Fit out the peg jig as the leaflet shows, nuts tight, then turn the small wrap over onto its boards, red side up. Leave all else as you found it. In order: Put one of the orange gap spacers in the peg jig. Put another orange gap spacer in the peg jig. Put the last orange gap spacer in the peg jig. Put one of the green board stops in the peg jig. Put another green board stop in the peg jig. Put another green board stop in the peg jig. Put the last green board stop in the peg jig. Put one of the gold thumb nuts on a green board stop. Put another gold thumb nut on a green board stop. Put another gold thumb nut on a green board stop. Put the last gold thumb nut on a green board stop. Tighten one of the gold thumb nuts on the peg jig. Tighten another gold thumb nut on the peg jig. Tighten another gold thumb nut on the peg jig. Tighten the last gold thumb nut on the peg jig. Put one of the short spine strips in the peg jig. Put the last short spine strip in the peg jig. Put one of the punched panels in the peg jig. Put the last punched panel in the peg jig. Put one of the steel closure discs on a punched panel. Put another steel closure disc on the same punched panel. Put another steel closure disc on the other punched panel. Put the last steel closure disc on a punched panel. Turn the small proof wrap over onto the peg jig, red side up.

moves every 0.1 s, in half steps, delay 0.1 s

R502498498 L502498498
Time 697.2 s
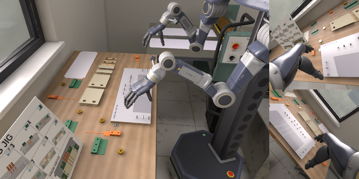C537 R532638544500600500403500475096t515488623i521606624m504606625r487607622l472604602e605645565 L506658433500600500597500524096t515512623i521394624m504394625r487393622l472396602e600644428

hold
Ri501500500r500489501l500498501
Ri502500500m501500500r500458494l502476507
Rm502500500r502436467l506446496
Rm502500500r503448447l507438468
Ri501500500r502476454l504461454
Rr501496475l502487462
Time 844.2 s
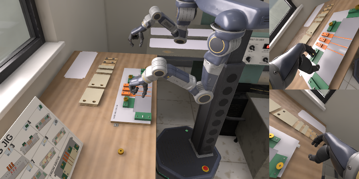C537 R504649568501600500402501518037t515521625i524573626m506572625r490541566l479539559e583644596 L507669461500600500582500442036t515479625i524428625m507428625r490460566l479461559e587662455

hold
hold
hold
L497500482500490500500t500501500i500498500m500498500
L491500461500478500500
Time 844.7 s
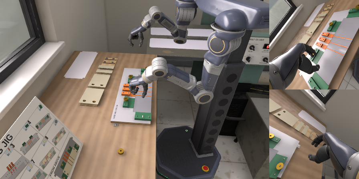C537 R504649568500600500402500518037t515521625i524573626m506572625r490541566l479539559e583644596 L507669461501600500582500442036t515479625i524428625m507428625r490460566l479461559e587662455

L485498439500464500500
L480498422500452500500
L479500412500446502500
L477500408500444502500
L476498406500444500500e464490527
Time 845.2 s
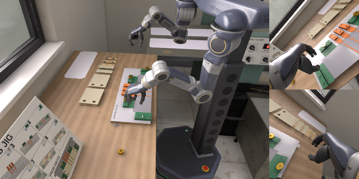C537 R504649568500600500402500518037t515521625i524573626m506572625r490541566l479539559e583644596 L502669443500600500597500476039t515480625i524426625m507426625r490460566l479461559e585662455

L476500406498444500500e453486530
L478500406498444500500e450486526
L478498406498442500500e444482523
L476498406498442502500e438476519
L476500406498444502500
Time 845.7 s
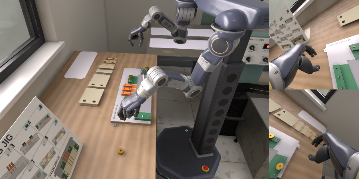C537 R504649568500600500402500518037t515521625i524573626m506572625r490541566l479539559e583644596 L495669417501600501595499531039t515480625i524426625m507426625r490460566l479461559e572658462

L475500408498442500500
L475500412498442500500
L478506422498450502500
L485514439498460502500
L491522461498476500500
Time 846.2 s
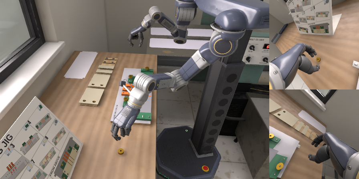C537 R504649568500600500402500518037t515521625i524573626m506572625r490541566l479539559e583644596 L488670392500600501566499575039t515480625i524426625m507426625r490460566l479461559e554649463

L496524480
L501514492
L502506498
hold
hold
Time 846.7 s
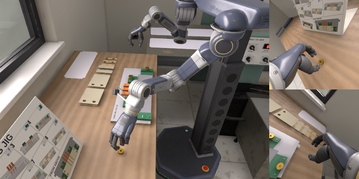C537 R504649568500600500402500518037t515521625i524573626m506572625r490541566l479539559e583644596 L487675387500600500558500581039t515480625i524426625m507426625r490460566l479461559e552649462

hold
L502518498
L502536496500498502500
L504544496e516510501
L504544498
